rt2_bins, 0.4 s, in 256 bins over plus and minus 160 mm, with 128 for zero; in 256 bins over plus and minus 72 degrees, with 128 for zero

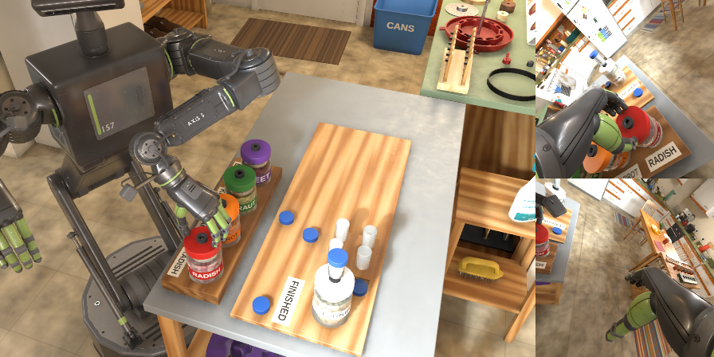R 356 -352 281, 0 0 -100, 100 0 0, 96, tips 15 -12 123, 21 106 124, 4 106 125, -13 107 122, -28 104 102. L 462 -44 150, 3 0 -100, -91 -42 -3, 57, tips 15 -11 124, 21 -83 125, 3 -82 125, -12 -83 121, -27 -81 111. Base. Camera 1112 -414 991, -56 48 -68, 65 76 0

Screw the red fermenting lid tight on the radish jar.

0 128 128 128 128 128 128 0 128 128 128 128 128 128 128 128 128 128 128 128 128 128 128 128 129 126 128 128 60 106 129 127 128 128 128 128 128 128 128 128 128 128 128 128 128 128 128 128
